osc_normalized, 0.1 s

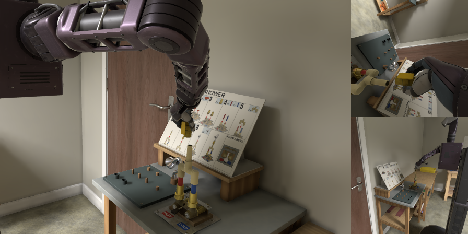R 435 -210 285, 58 5 -81, -4 100 3, 23, tips 10 22 104, 21 57 105, 5 58 105, -9 35 47, -18 35 42. Base. Camera -124 -842 513, 61 76 -23, 79 -62 6

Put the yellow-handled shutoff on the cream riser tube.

[-0.006, -0.016, -0.030, -0.003, 0.000, -0.006, 0.79, 0.000, 0.000, 0.000, 0.000, 0.000, 0.000, 0.000, 0.000, 0.000, 0.000, 0.000, 0.000, 0.000, 0.000, 0.000, 0.000, 0.000, 0.000]
